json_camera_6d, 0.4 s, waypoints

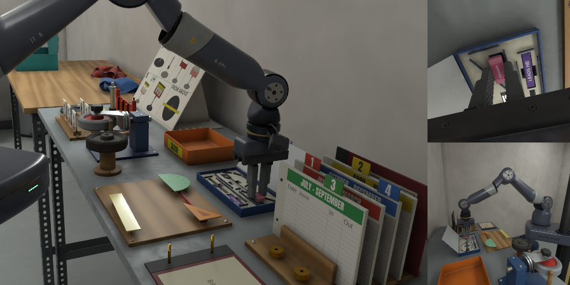R 94 104 983, -6 95 31, -88 10 -47, 17. Base. Camera 426, 5 -95 -31
{"arm": {"position": [0.094, 0.104, 0.983], "rotation": [0.477, 0.298, -0.827, -0.877, 0.098, -0.471], "gripper": 0.017}, "base": [0.000, 0.000, 0.000]}

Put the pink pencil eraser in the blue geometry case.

{"arm": {"position": [0.093, 0.108, 0.984], "rotation": [0.462, 0.299, -0.835, -0.885, 0.091, -0.457], "gripper": 0.014}, "base": [0.000, 0.000, 0.000]}
